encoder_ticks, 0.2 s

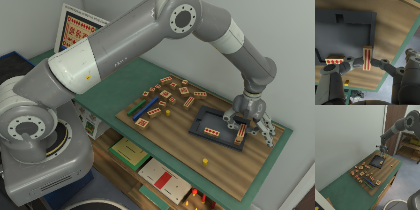R joints 8 58 0 76 -18 52 38, 722 -97 75, 2 -5 -100, 56 -83 5, 16, tips 0 -22 158, 30 110 169, 0 18 160, -30 108 169. Torso joints 839. Camera 124 -485 805, 36 64 -68, 87 -49 0
2134,2711,2053,2908,1843,2640,2479,16,0,-22,158,30,110,169,0,18,160,-30,108,169,839

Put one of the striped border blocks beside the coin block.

2122,2727,2055,2876,1843,2653,2481,2,0,-20,157,30,109,169,0,14,158,-30,109,169,839
